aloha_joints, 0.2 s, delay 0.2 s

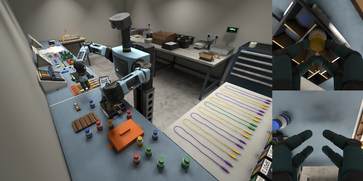R joints 114 74 -123 133 -92 79 -33, 355 -260 148, 0 0 -100, 0 -100 0, 18, tips 19 -17 131, 19 17 131, -19 17 131, -19 -17 131. L joints 89 17 -108 124 -101 75 64, 271 4 87, 0 1 -100, 71 -71 -1, 23, tips 19 19 131, 19 -20 131, -19 -6 130, -19 5 130. Torso joints 716. Base. Camera 563 776 768, -49 -65 -57, -79 62 -3
[1.555, 0.290, -1.893, 2.170, -1.768, 1.315, 1.119, 0.20, 0.019, 0.019, 0.131, 0.019, -0.020, 0.131, -0.019, -0.006, 0.130, -0.019, 0.005, 0.130, 1.998, 1.290, -2.152, 2.315, -1.602, 1.370, -0.579, 0.16, 0.019, -0.017, 0.131, 0.019, 0.017, 0.131, -0.019, 0.017, 0.131, -0.019, -0.017, 0.131, 0.716, 0.000, 0.000, 0.000]

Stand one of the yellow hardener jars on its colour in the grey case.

[1.556, 0.290, -1.892, 2.170, -1.769, 1.316, 1.120, 0.20, 0.019, 0.020, 0.131, 0.019, -0.022, 0.131, -0.019, -0.007, 0.130, -0.019, 0.006, 0.130, 1.998, 1.290, -2.152, 2.315, -1.602, 1.370, -0.579, 0.16, 0.019, -0.017, 0.130, 0.019, 0.017, 0.131, -0.019, 0.017, 0.131, -0.019, -0.017, 0.131, 0.716, 0.000, 0.000, 0.000]
